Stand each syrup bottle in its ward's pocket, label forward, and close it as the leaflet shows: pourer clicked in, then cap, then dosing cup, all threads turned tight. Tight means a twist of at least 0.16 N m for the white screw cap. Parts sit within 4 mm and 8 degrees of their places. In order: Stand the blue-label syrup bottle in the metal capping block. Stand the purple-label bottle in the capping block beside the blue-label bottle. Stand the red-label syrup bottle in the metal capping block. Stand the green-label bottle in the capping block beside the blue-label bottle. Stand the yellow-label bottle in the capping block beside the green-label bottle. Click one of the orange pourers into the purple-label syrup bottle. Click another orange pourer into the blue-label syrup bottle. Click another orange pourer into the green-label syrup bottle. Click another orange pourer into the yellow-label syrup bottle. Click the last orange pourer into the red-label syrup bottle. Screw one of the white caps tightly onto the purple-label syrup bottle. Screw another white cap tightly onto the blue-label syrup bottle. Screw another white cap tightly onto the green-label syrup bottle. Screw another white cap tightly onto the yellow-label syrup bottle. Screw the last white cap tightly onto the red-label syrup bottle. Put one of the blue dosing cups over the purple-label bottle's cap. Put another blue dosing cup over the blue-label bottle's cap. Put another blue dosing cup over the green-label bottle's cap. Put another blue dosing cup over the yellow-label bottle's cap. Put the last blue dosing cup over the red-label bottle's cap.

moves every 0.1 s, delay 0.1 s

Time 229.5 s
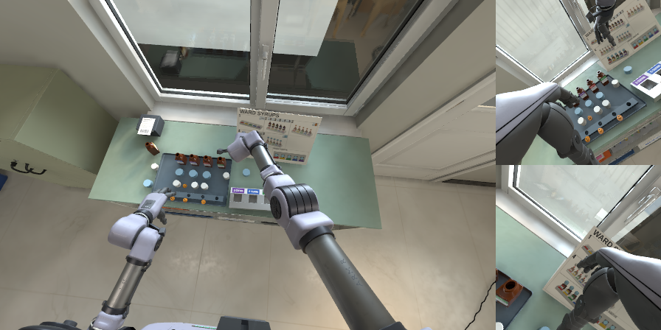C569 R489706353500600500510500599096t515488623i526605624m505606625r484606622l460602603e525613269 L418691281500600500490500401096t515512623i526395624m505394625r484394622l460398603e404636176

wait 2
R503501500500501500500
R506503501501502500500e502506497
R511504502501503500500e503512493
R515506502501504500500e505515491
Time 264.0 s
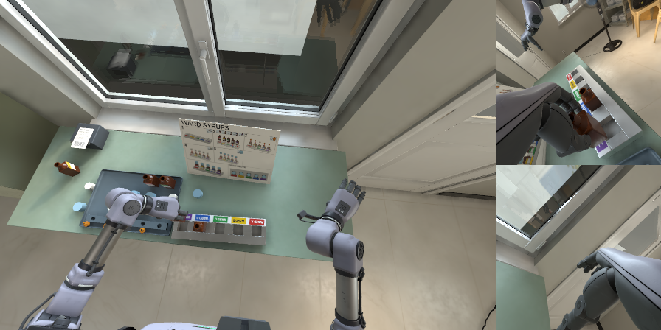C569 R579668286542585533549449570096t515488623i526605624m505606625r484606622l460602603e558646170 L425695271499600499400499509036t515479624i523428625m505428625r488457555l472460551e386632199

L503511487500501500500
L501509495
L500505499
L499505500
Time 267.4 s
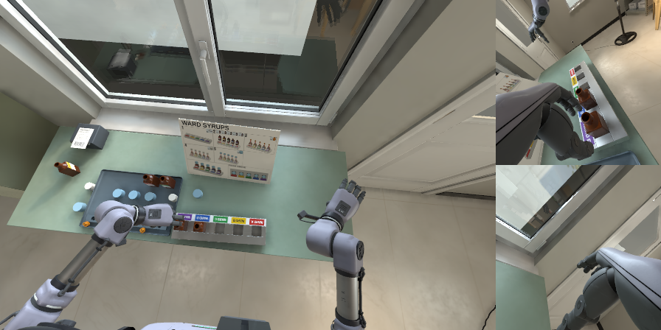C569 R579668286542585533549449570096t515488623i526605624m505606625r484606622l460602603e558646170 L419693267497600499401497486058t515489625i524417625m505417625r489460565l473462559e375621194

L459500514501457499500
L462501513502460499500
L464500512502462500500
L466500511501464500500
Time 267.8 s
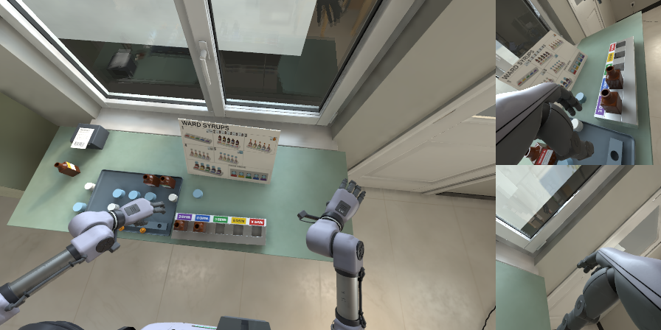C569 R579668286542585533549449570096t515488623i526605624m505606625r484606622l460602603e558646170 L402692272499600498427498432058t515489625i524417625m505417625r489460566l473462559e359595199

L467501510501465500500
L466502510501465500500
L467502510501465500500
L464501511501462501500
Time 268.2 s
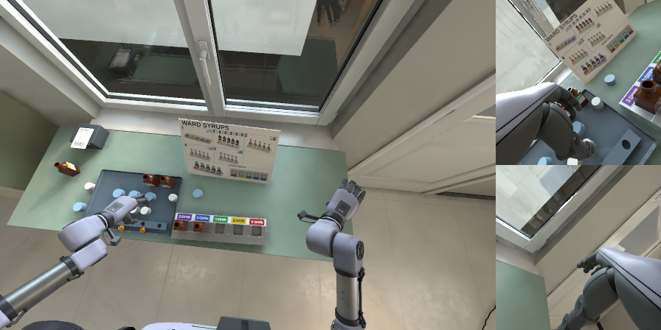C569 R579668286542585533549449570096t515488623i526605624m505606625r484606622l460602603e558646170 L389692277501600498469498405058t515489625i524417625m505417625r489460566l473462559e359594195

L459501513501457501500
L455501515501455501500
L455501515501454501500
L455501514501453502500
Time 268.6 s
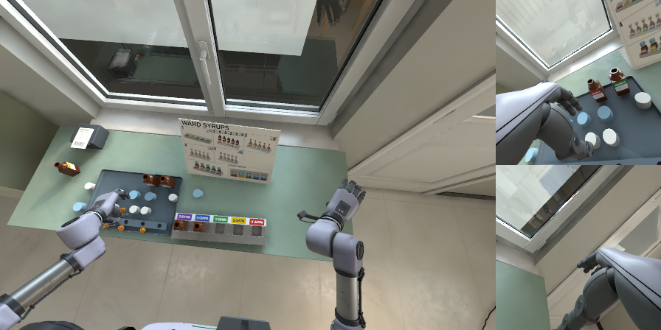C569 R579668286542585533549449570096t515488623i526605624m505606625r484606622l460602603e558646170 L372692283502600499531498405058t515489625i524417625m505417625r489460566l473462559e361598193

L455501514500453502500
L455501514500452501500
L454501514500452501500
L455501514500453502500
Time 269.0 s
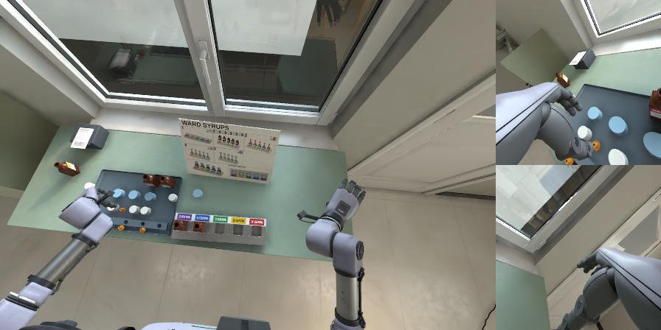C569 R579668286542585533549448570096t515488623i526605624m505606625r484606622l460602603e557646170 L353692289501600500584499446058t515489625i524417625m505417625r489460566l473462559e368613197

L457501513499454502500
L463501512499459501500
L471501510499468501500
L480501506499478501500
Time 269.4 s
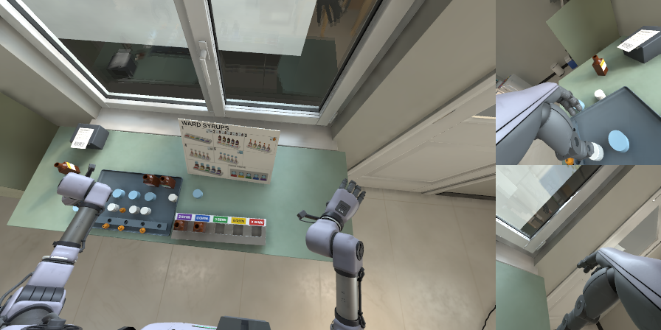C569 R579667286542585533549448570096t515488623i526605624m505606625r484606622l460602603e557646170 L335692295501600501600499505058t515489625i524417625m505417625r489460566l473462559e378626214

L492501502499489501500
hold
hold
L500501500
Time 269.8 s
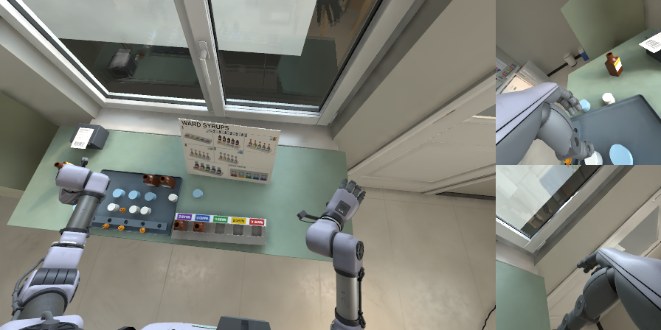C569 R579668286542585533549449570096t515488623i526605624m505606625r484606622l460602603e557646170 L332693296500600500598500520058t515489625i524417625m505417625r489460566l473462559e381629223

B497498496
B489491483
B478481465
B468473449
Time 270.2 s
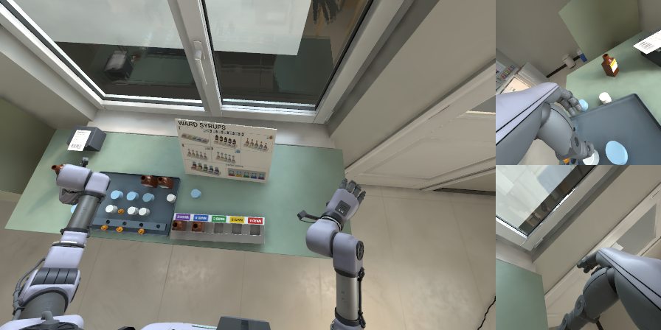C568 R579668286542585533549449570096t515488623i526605624m505606625r484606622l460602603e557646172 L331692296500600500598500520058t515489625i524417625m505417625r489460566l473462559e380629222

B461468439
B458465435
B461467439
B468473449
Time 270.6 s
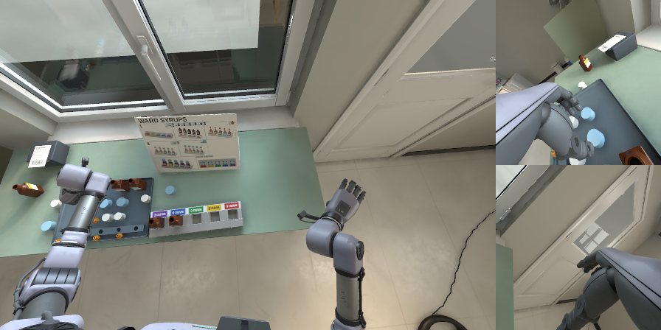C569 R579668286542585532549449570096t515488623i526605624m505606625r484606622l460602603e556646174 L332693296500600500598500520058t515489625i524417625m505417625r489460566l473462559e379629223

B477481463
L497498501 B488491481
hold
hold
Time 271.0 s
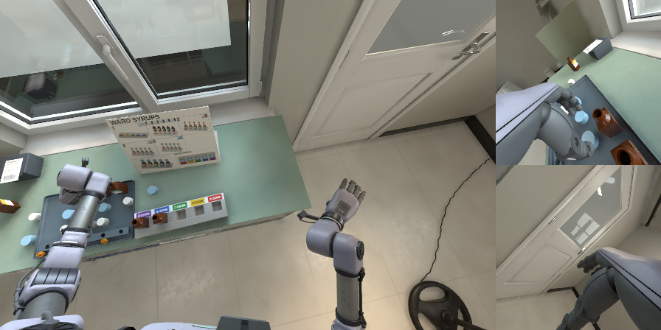C569 R580667286542585533549449570096t515488623i526605624m505606625r484606622l460602603e558646171 L332693295500600499598500520058t515489625i524417625m505417625r489460566l473462559e381629223

hold
hold
hold
hold
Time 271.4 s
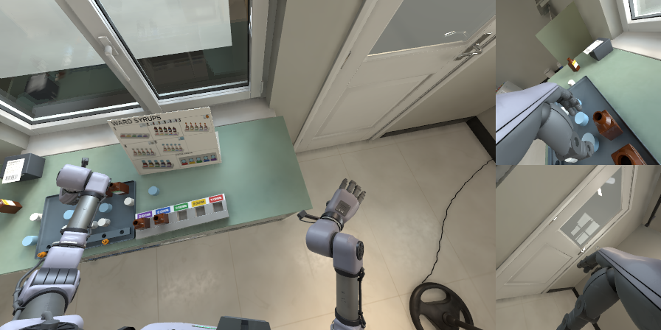C569 R579668286542585533549449570096t515488623i526605624m505606625r484606622l460602603e558646170 L332693296500600500598500520058t515489625i524417625m505417625r489460566l473462559e381629223

L495500508
L491503515
L490512518
L492523514
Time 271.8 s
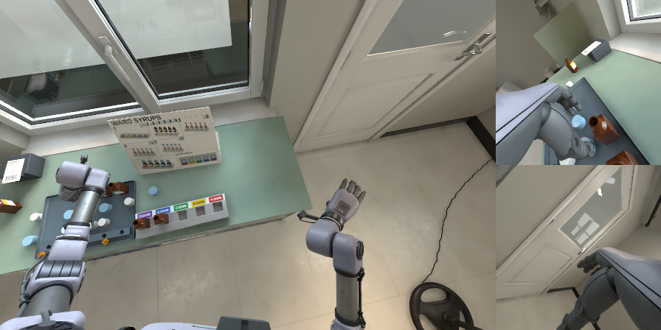C569 R579668286542585533549448570096t515488623i526605624m505606625r484606622l460602603e558646170 L329694300500600500598500520058t515489625i524417625m505417625r489460566l473462559e383630227

L496531507
L500532502
L501526500
L500518500
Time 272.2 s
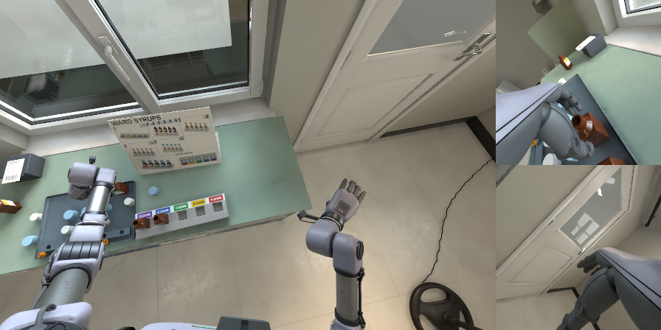C569 R579668286542585533549448570096t515488623i526605624m505606625r484606622l460602603e557646170 L328706303500600499598500520058t515489625i524417625m505417625r489460566l473462559e391633238

L500509500
L500503500
L500501499
hold
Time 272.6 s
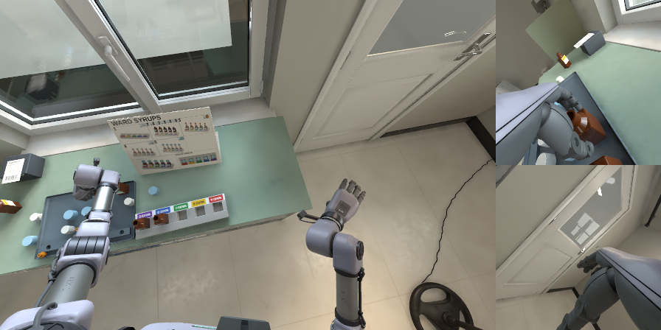C569 R579668286542585533549449570096t515488623i526605624m505606625r484606622l460602603e557646170 L328710303500600500598500520058t515489625i524417625m505417625r489460566l473462559e394634241

Lt500498500i500502500m500502500
Lt500495500i499505500m500505500
Lt500491500i499509500m500509500
Lt500489500i499510500m500510500
Lt500489500i499511500m500511500
